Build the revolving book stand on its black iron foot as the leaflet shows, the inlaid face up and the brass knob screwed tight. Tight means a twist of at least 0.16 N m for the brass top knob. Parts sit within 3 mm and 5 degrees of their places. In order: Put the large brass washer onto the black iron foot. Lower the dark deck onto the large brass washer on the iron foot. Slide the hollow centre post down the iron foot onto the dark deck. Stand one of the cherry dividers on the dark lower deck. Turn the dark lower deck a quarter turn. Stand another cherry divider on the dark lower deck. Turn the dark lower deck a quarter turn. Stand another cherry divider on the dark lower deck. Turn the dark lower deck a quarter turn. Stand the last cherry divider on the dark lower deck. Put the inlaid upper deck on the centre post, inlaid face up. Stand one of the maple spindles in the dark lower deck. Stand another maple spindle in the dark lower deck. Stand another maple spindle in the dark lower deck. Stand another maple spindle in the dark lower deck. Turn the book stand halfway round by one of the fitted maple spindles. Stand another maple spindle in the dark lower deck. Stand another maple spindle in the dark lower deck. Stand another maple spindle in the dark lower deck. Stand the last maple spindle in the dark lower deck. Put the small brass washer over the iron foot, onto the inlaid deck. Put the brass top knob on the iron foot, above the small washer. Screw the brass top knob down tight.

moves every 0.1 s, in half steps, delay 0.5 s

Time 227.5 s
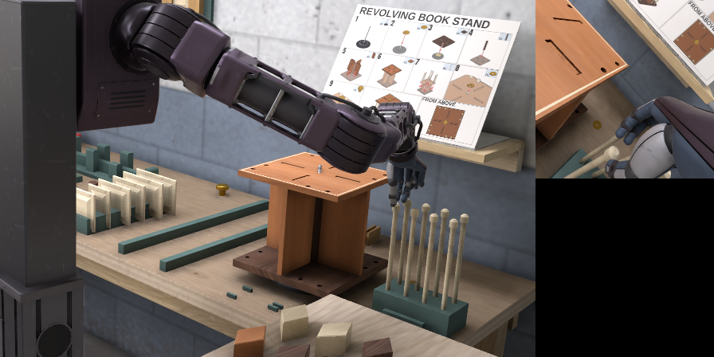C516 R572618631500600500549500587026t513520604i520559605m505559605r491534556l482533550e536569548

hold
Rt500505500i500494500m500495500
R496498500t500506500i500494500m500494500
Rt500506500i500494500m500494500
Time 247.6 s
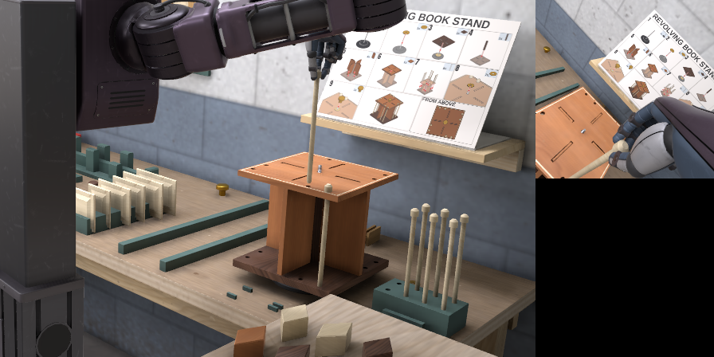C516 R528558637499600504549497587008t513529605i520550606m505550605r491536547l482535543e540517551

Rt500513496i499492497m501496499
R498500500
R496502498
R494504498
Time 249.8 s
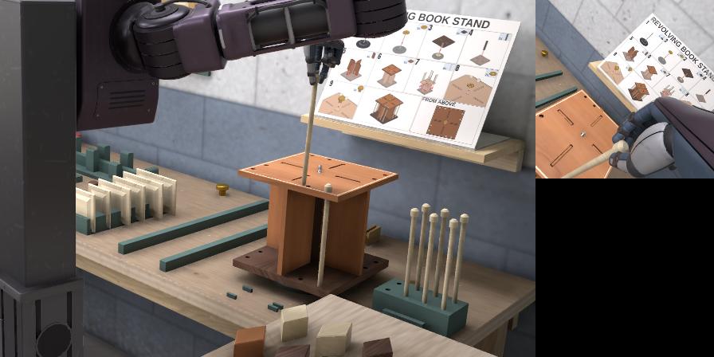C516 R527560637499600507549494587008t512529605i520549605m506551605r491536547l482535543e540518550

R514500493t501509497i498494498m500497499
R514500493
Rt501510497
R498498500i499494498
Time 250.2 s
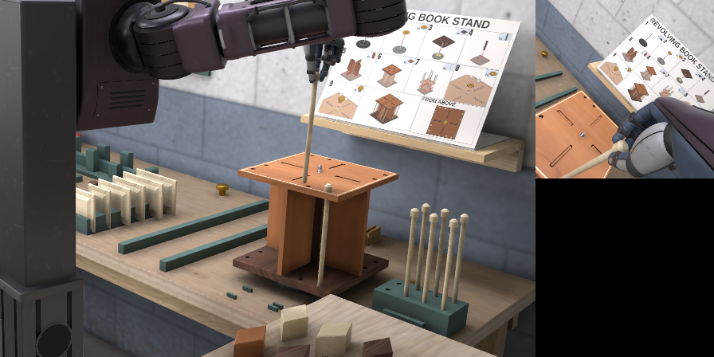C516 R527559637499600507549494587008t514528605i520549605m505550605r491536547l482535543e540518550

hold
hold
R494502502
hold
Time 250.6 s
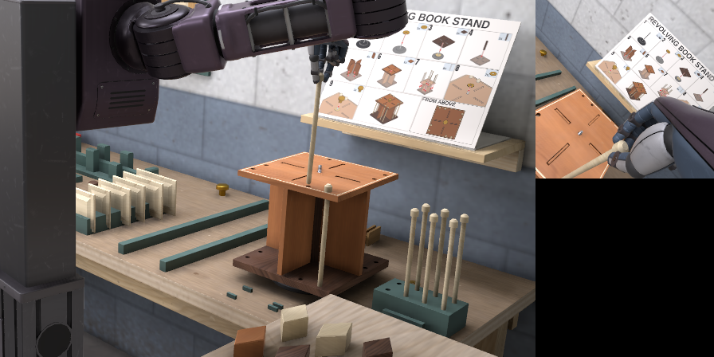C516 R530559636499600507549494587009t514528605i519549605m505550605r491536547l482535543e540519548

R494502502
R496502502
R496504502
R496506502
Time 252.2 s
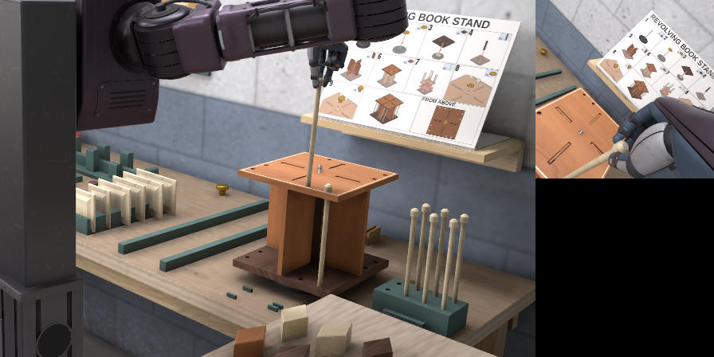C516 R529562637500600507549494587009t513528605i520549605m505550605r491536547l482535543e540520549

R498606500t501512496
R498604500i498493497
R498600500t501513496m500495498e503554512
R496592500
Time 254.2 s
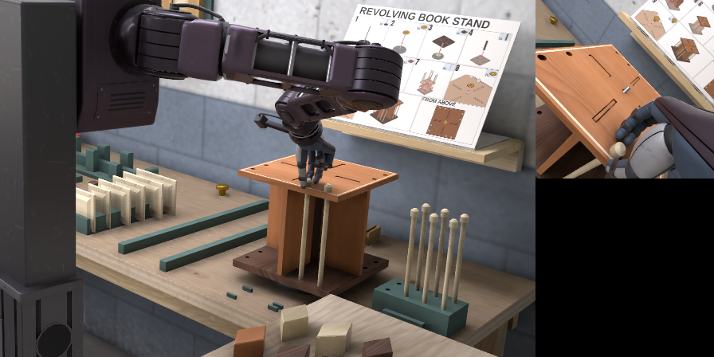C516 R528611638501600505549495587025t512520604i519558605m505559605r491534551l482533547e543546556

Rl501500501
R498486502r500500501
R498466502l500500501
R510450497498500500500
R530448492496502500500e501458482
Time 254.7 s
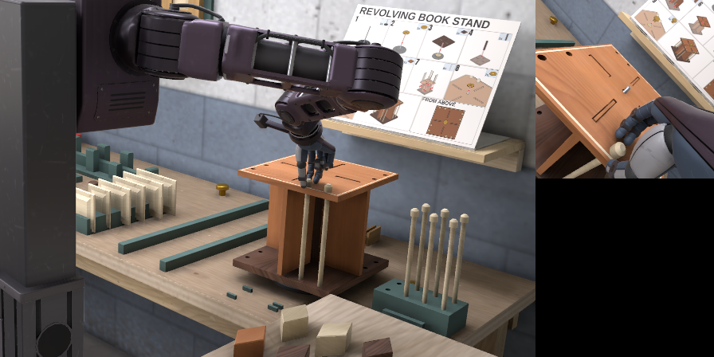C516 R528611638502600505549495587026t512520604i520558605m505559605r491533555l482533548e543546556

R559464486494502500500e500460472
R587492482494500502500e500474466
R605512479494498502500
R611522476496498502500
R610524474
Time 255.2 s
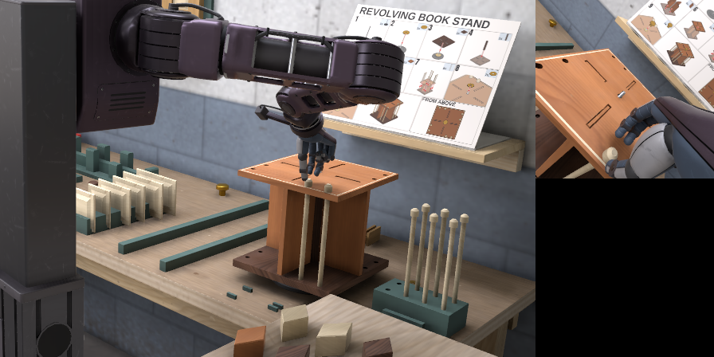C516 R529605637501600505549495587025t512520605i520558605m505559605r491533555l482533549e543541554

R608524472
R606524471500502498500
R600524469e502502504
R586522470
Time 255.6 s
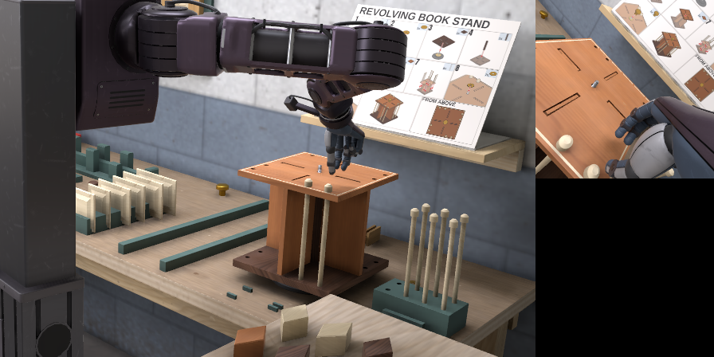C516 R546604633500600501549499587025t512520605i520558605m505559605r491533555l482533549e542537549

R566514475
R541510483
hold
R502500498
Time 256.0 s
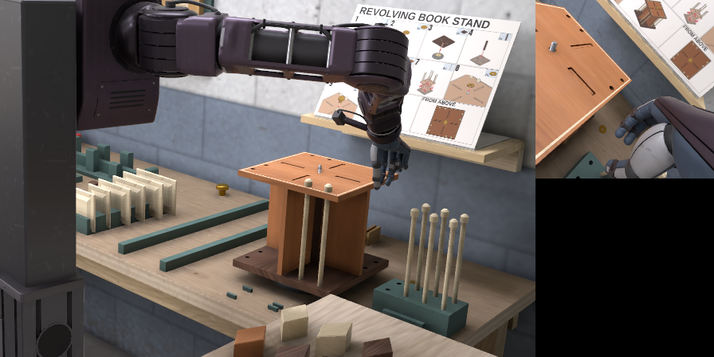C516 R568609628499600500549500587025t512520605i520558605m505559605r491533555l482533549e542538548

hold
hold
R496510502
R496524504498500498500
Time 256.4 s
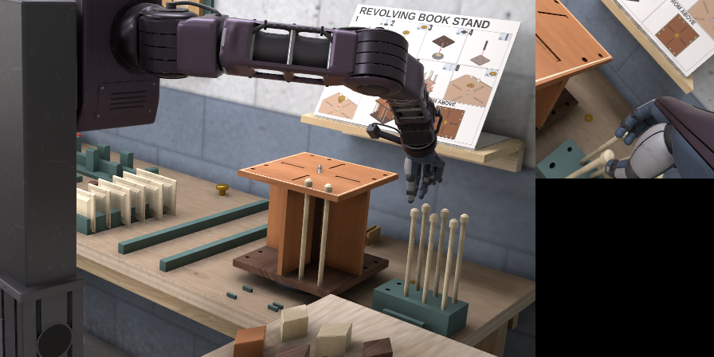C516 R580612623500600500549500587025t512520605i520558605m505559605r491533555l482533549e542540549

R494530506
R496528504
R496526502
R496522500
R496514500
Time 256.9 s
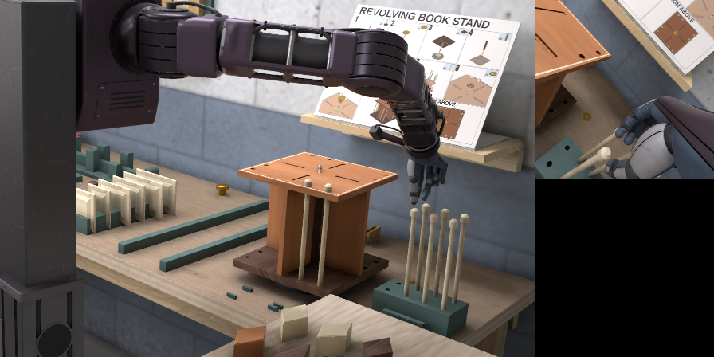C516 R580613623500600500549500587025t512520605i520558605m505559605r491533555l482533549e542541549

hold
R498500500
Rt500506500i500495500m501496501l501499501
hold
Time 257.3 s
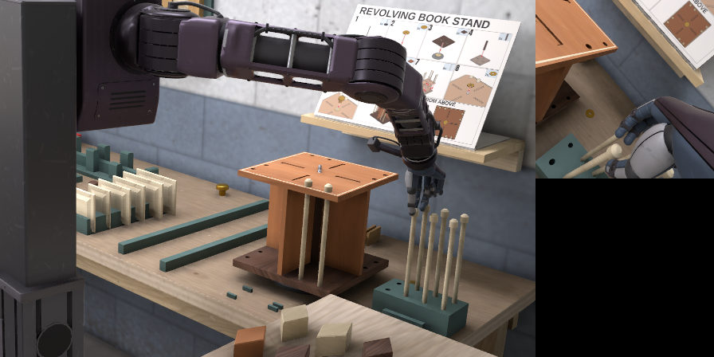C516 R580619624500600499549500587025t512520605i520558605m505559605r491533555l482533549e542544552

Rt500506500i500495500m500495500
Rt500506500i500495500m500494500
Rt500506500i500495500m500494500
Rt500500499i500495500m500495500
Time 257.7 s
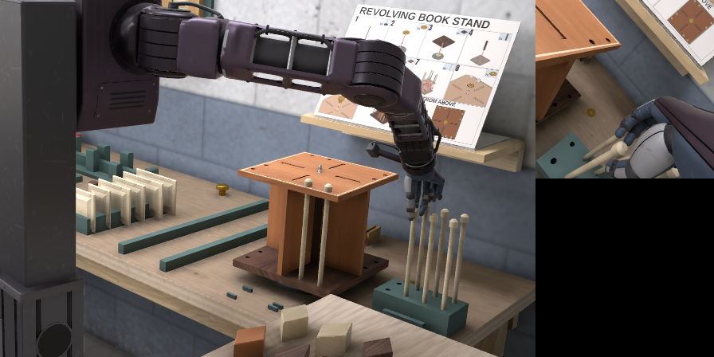C516 R580620624501600500549500587023t512521605i520557605m505557605r491533555l482533550e542544552

Rt500504499i499499500m500498499
Rt501509497i499498499m500497498r500501499l500500499
Rt501515496i499496498m499496498r500500498l500500498
Rt502516495i499494498m499494497r500500497
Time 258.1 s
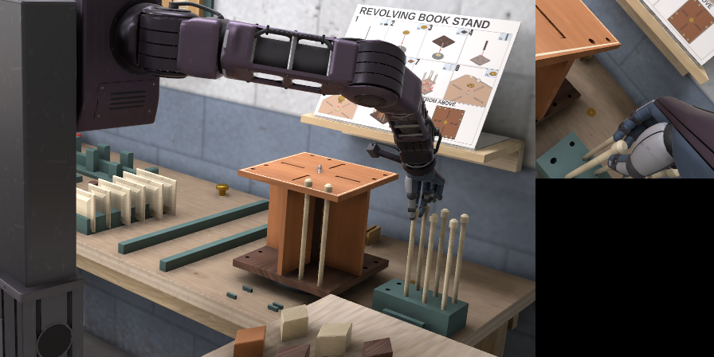C516 R580620624500600499549500587011t512527605i520551606m506551606r491533556l482532550e542544552

Rl501500498
Rt501514496r500500498l501501498
Rr500500498
Rr500500498l500500498
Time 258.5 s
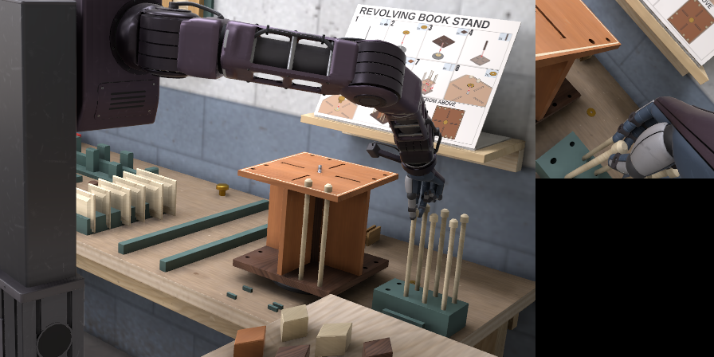C516 R580621624500600499549500587009t512528605i520550605m505550605r491534555l482533549e542544552

hold
Rr500500498l500500498
R498486502
R496464504i499493498r500501498l500501498
R496438504e501470486
R494424504e501460484
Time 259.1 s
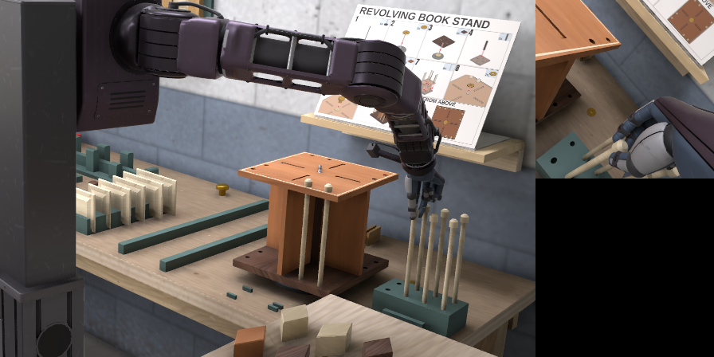C516 R580620624500600499549500587008t512529605i520550606m505549605r492533551l482533546e542544552

R488414503e499458482
R474400508500502498500i498493497r500501499l500501499e496450478
R463390511498502496500
R453384511498502494500
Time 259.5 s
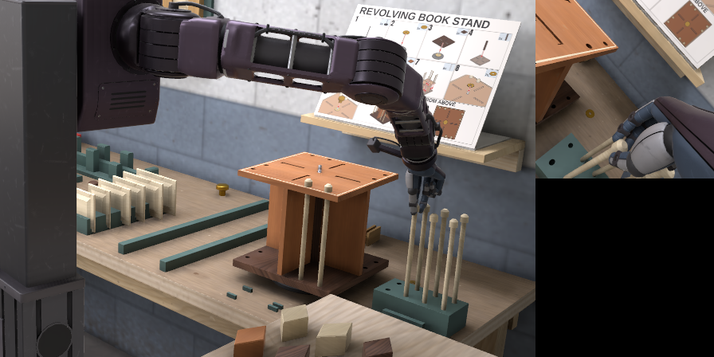C516 R580615625501600500549500587008t512529605i521550606m505549605r492534549l482534544e542541550

R447384514
R443386516498500496500r500501499
R437392516498500496500
R431394521e488444503
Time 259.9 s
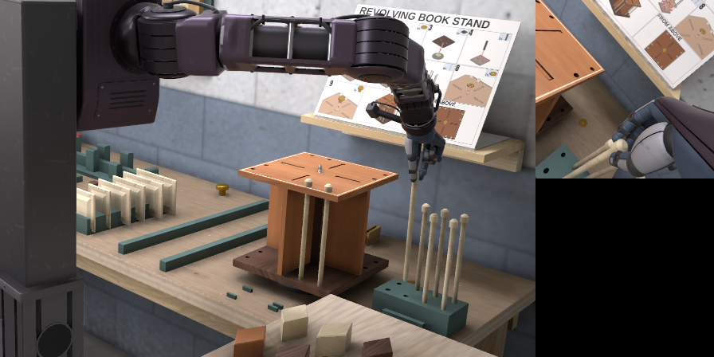C516 R577596626502600499550499587008t512529605i521550605m505549605r492535548l482535543e542532546

R424400525
R418408528
R408418534
R402430539
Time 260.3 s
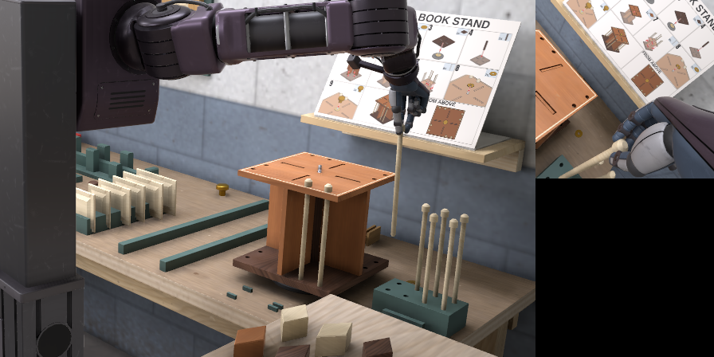C516 R566574628505600498550499586008t512529605i520550605m505549605r492536547l482535543e540523543

R397446547502498500500
R391460552502498502500e484452555
R390476558502498504500e481454568
R390490560504500506500e479462574
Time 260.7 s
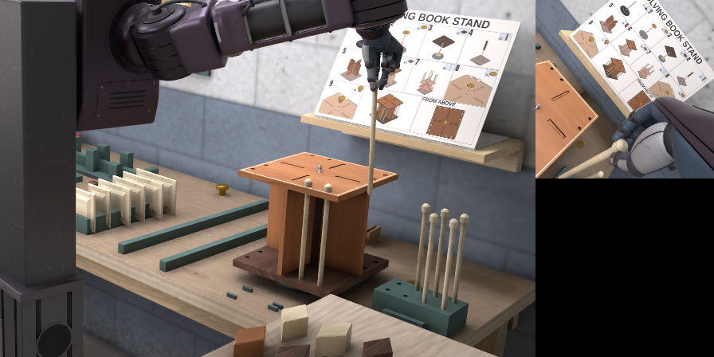C516 R551556634506600498550499586008t512529605i520550605m505549605r492536547l482535543e538513547

R392504564e480472582
R394512566504498504500e476478588
R396520567504498506500e470484592
R400524567i498492497m500495498
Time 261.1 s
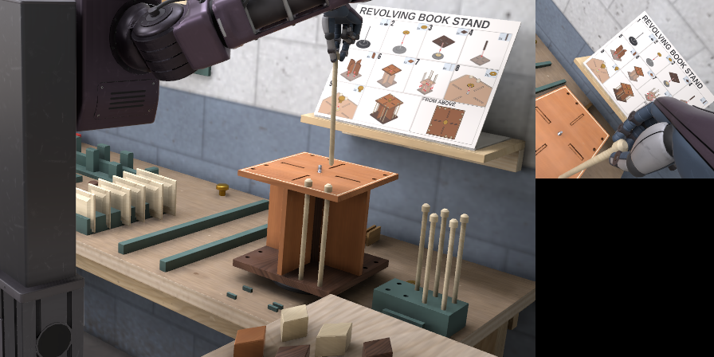C516 R531548643505600499550498587008t512529605i520550605m505549605r492536547l482535543e535503558

R420530554504500504500
R448538532
R477536514
R492520503
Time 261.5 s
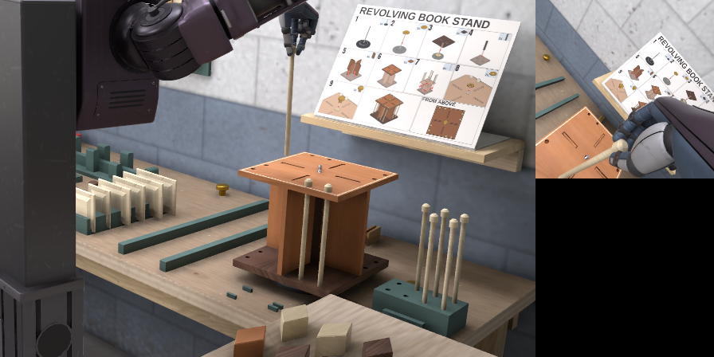C516 R511550656502600502549497587008t512529605i520550605m505549605r492536547l482535543e530498575

hold
hold
hold
R500506498
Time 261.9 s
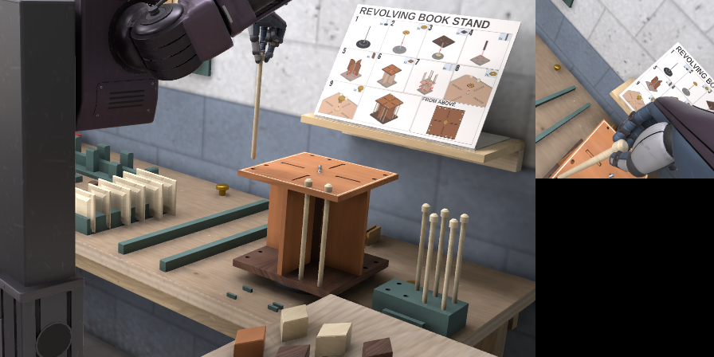C516 R499557664501600504550497587008t512529605i520550605m505549605r492536547l482535543e526500587

R502512496
R502512496
hold
R498504500
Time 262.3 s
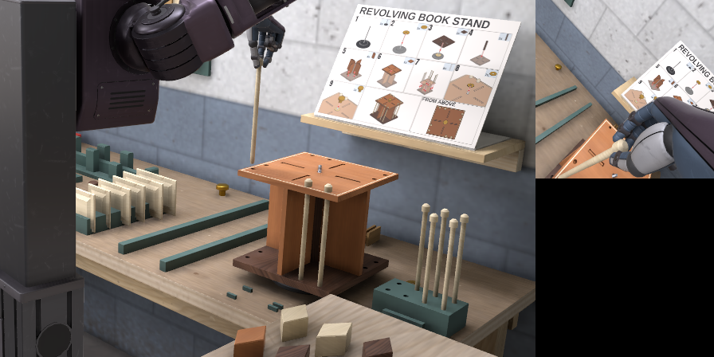C516 R499557664501600504549496587008t512529605i520550605m505549605r492536547l482535543e526500587

R496506500
R496510500
R496510500
hold
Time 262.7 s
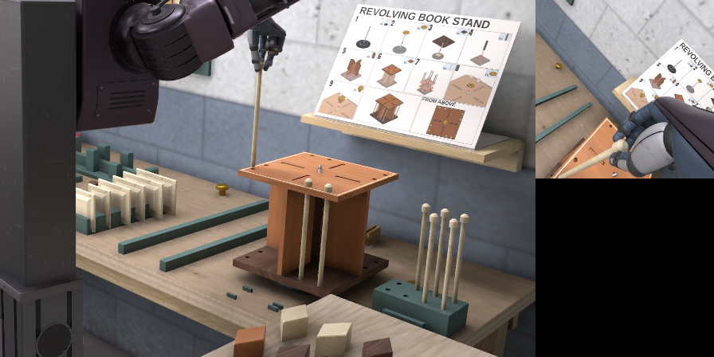C516 R500559663501600504549496587008t512529605i520550605m505549605r492536547l482535543e527501587

hold
hold
R496518502498500500500
R494540506498500498500e499514518
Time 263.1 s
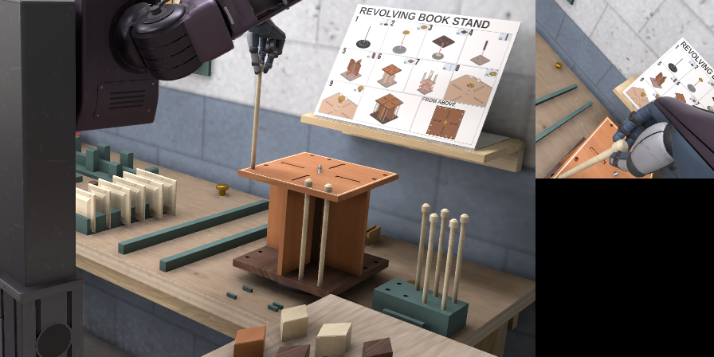C516 R500561663500600504549496587008t512529605i520550605m505549605r492536547l482535543e527502587

R494564506498500498500e500526528
R494578506498500498500e504538530
R494592504e508552532
R496600502e508562532
R498604500m501496498e510568527
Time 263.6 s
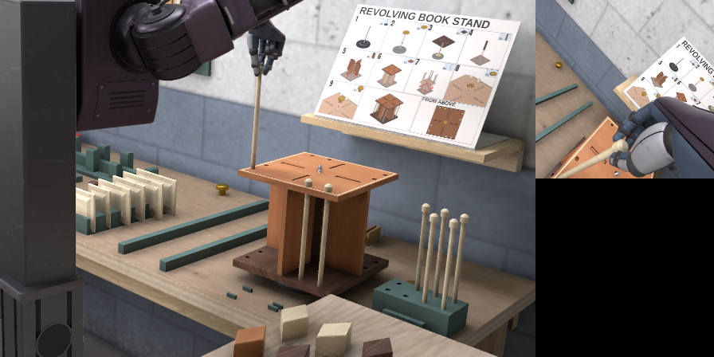C516 R500563663500600503549497587008t512529605i520550605m505549605r492536547l482535543e527504589

R498604500e508574526
R496600500e504570524
R496594500
R498574500
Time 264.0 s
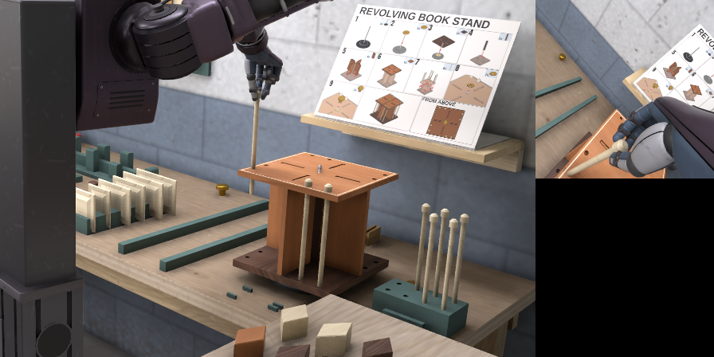C516 R499579664501600502549498587008t512529605i520550605m505549605r492536547l482535543e528513595

R498554498
R498536500
R498526500t501510497i499494498m500497499
R498516500t500503499i499498499m500499500
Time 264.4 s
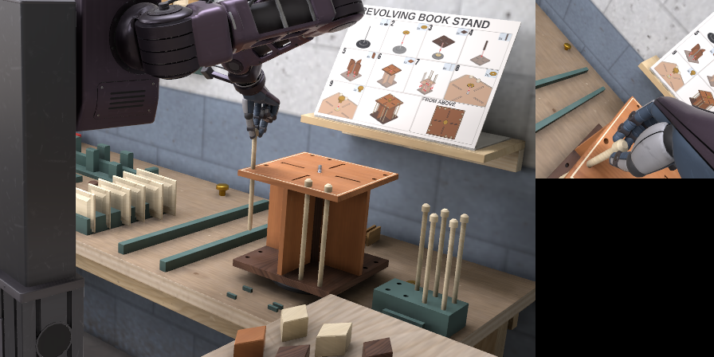C516 R499599664501600502549498587008t512529605i520550605m506550605r492536547l482535543e529527600

Rt500499500i500501500m500501500
Rt500497500i500503500m500503500
Rt500495500i500505500m500505500
Rt501491500i500509500m500509500r500500503l500499503
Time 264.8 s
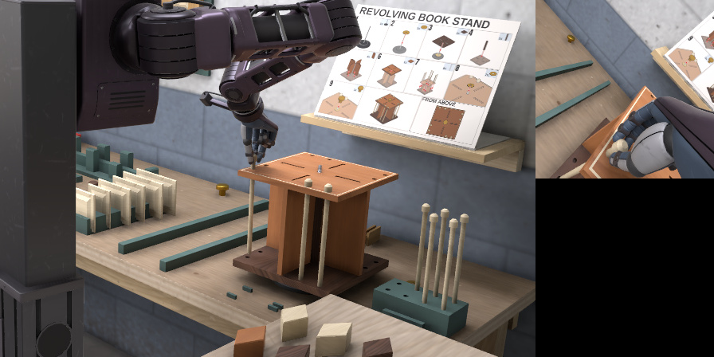C516 R499610664501600502549498587008t512529605i520550605m506550605r492536547l482535543e530534601

Rt501493499i500505500m500506500r500499503
Rt501497499m500503500r500498506l501498505
Rr500499503l500500503
Rr500500503l500500503
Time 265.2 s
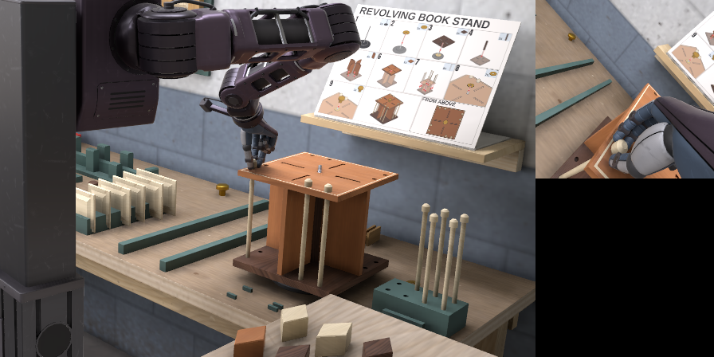C516 R500611664501600502549498587013t511527605i520553605m506552605r492536547l482535543e530535601

Rr500500502
hold
Rr500499502l501499501
Rl501499501
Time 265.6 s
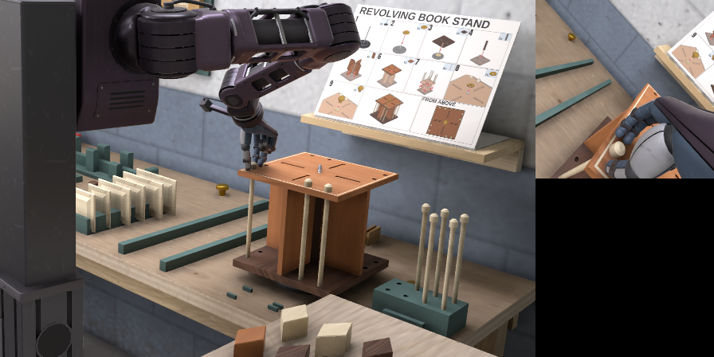C516 R500611664501600502549498587026t512520604i520559605m506559605r492534552l482533547e530535601

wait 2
R496476500
R502454498e501458492
R527446488e512448471
R557454478e526456446
R586468468498500500500
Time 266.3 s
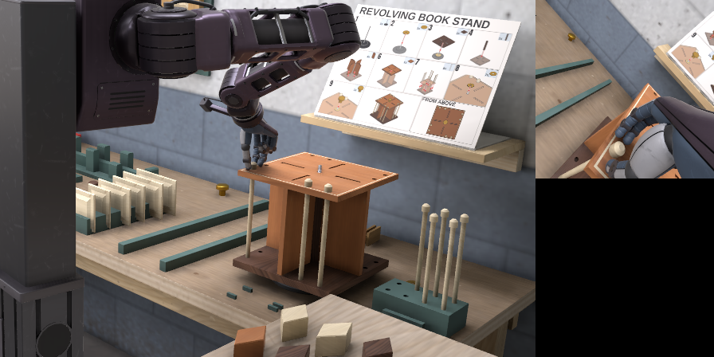C516 R500611664501600502549498587026t512520604i520559605m506559605r492533555l482533550e530535601

R602480461
R609492458
R611500458
R609506458
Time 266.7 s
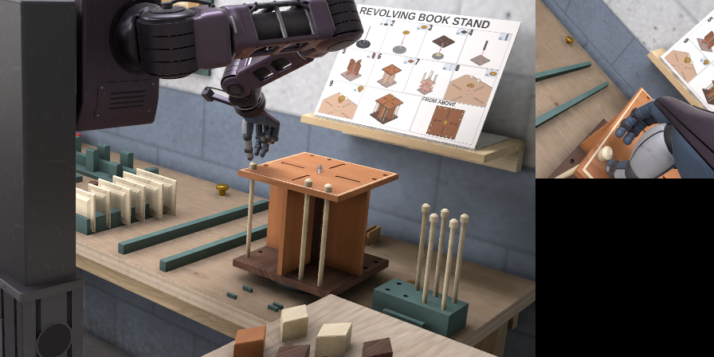C516 R503604663502600502549497587026t512520604i520559605m506559605r492533555l482533550e532527596

R607510458498500500500e519516427
R609512458e517528427
R611516458e512528439
R609516458e508526445
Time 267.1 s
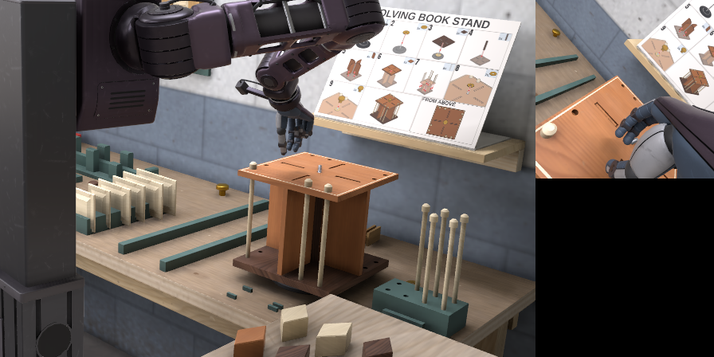C516 R523600655501600501549498587026t512520604i520559605m506559605r492533555l482533550e539525579

R607518458500500500500e505524458
R608518460e503530464
R608522460e503530480
R604524461e501530490
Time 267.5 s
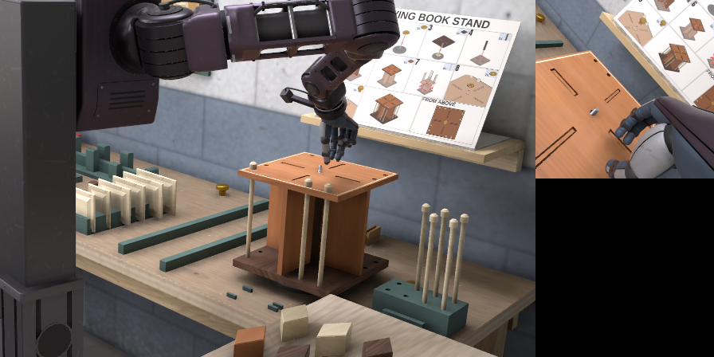C516 R545602647501600501549499587026t512520604i520559605m506559605r492533555l482533550e542529565

R598524465
R578524472498500500500
R557516480
R527508488
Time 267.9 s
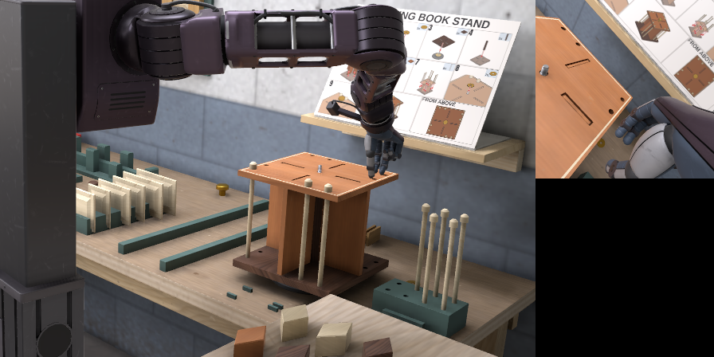C516 R567606639500600501549500587026t512520604i520559605m506559605r492533555l482533550e543534559

R508502495
hold
hold
R498510504500498498500
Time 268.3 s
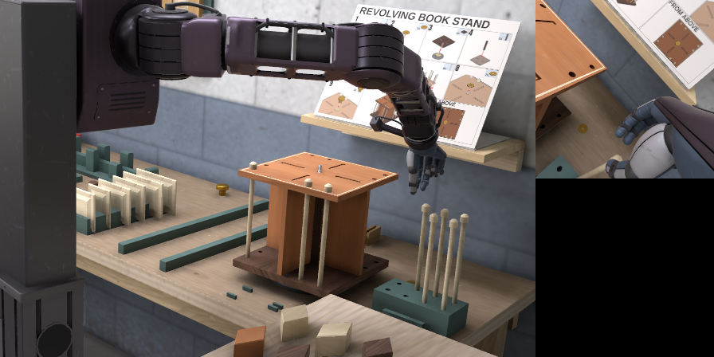C516 R585611633499600500550500587026t512520604i520559605m506559605r492533555l482533550e543541560

R499522508
R497530508500500498500
R496528506
R496526502
